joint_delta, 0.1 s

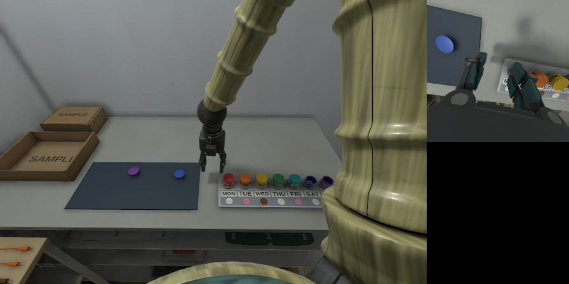R joints 150 11 5 130 -32 -24 60, 558 -228 95, -1 -1 -100, -51 -86 1, 54. Torso joints 633. Base. Head -24 42. Camera 126 -35 638, 67 -31 -67, -41 -91 0

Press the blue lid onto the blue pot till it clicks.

R477474547463526485521500 B500500500 E501500
